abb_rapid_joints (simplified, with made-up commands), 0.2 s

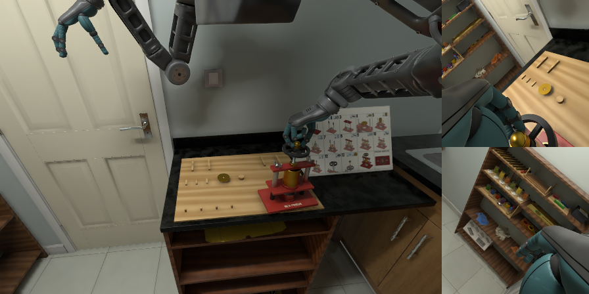R joints 10 11 -9 144 7 -115 16, 412 -205 1402, 0 0 -100, 100 0 0, 96, tips 15 -12 123, 21 106 124, 4 106 125, -13 107 122. L joints -44 51 -92 112 -88 -71 96, -183 128 1125, 0 1 -100, -87 49 1, 18, tips 14 -29 124, 24 -62 125, 6 -62 125, -10 -41 58. Torso joints 745. Base. Camera 250 593 1465, -28 -81 -51, -94 34 -2
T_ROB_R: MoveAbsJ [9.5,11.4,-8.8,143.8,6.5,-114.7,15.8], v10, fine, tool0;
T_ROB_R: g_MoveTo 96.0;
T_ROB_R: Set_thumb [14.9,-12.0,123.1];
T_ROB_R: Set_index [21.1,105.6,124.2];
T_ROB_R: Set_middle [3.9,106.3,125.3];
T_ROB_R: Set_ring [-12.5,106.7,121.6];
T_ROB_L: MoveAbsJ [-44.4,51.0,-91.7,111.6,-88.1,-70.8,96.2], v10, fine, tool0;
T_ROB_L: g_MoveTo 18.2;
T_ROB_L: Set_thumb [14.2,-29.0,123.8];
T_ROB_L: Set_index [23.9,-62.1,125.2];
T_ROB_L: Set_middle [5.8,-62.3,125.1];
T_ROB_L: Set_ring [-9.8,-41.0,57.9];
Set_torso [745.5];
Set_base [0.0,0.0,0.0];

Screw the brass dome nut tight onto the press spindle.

T_ROB_R: MoveAbsJ [9.5,11.5,-8.7,143.8,6.6,-114.7,15.8], v10, fine, tool0;
T_ROB_L: MoveAbsJ [-37.9,58.8,-94.1,118.6,-82.3,-51.7,72.4], v200, fine, tool0;
T_ROB_L: g_MoveTo 3.1;
T_ROB_L: Set_thumb [16.2,-40.6,120.8];
T_ROB_L: Set_index [22.8,-56.5,123.4];
T_ROB_L: Set_middle [5.8,-56.8,123.1];
T_ROB_L: Set_ring [-9.8,-41.8,56.9];
Set_base [-0.2,0.0,0.0];
